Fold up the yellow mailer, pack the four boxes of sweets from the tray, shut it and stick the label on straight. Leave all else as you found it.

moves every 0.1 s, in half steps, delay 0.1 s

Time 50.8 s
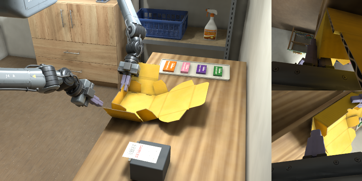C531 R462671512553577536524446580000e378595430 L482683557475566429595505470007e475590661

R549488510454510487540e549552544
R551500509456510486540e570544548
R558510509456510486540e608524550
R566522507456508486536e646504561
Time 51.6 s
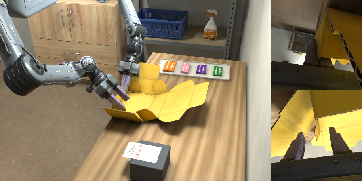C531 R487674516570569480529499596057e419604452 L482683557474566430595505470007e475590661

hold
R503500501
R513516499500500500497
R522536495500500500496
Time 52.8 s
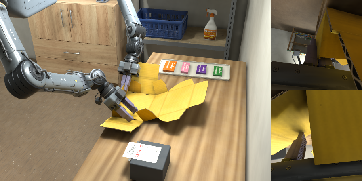C531 R494687513569569479529500596053e414611458 L482684557475567430595505470007e476589661

R500510500
hold
hold
L500500500498500501533
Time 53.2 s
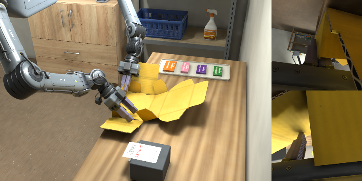C531 R494688514569569479529500596053e413612458 L482684557475567430595505470007e476589661

hold
hold
hold
hold
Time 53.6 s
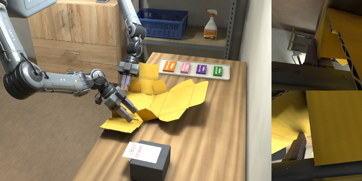C531 R494688514569570479529500596053e413612457 L482684557475566430595505470007e475590661

hold
L498500501
hold
L502492508
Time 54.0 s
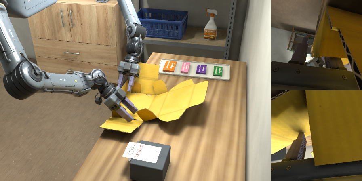C531 R494688514569570479529499596053e413612458 L482684557474566429595505470040e476590661

L508474527
L515460544
L517456550
L523456542504496507500
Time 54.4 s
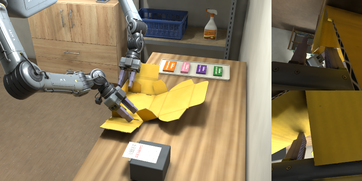C531 R494688514569570479529499596053e413612458 L484679562475566430595505470040e475586666

L540460523510484526500
L555464508517474543497
L558464502520472548500
L559464504520472548500
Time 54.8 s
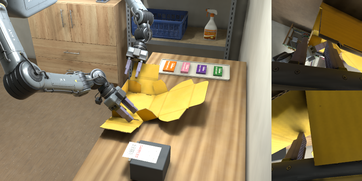C531 R494688514569570479529499596053e413612458 L492670568470566431595524482040e476580668

L557464505519472547500
L557464505519472547500e534484458
L559464504520472548500
L561464503521470546500
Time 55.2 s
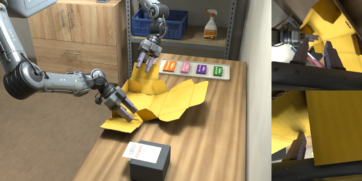C531 R494688514569570479529499596053e413612458 L505661569461564434581558508037e483578660

L558466502521470546500
L557476500524472544497
L558498493533472534500
L553528489543476520500
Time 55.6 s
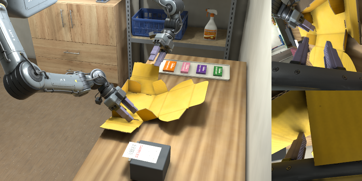C531 R494688514569570479529499596053e413612457 L519654569454560435552578536037e490575646

L541564484551486501500
L532588480558494489500
L523600480558498481500
L519586485548502480500e485520382
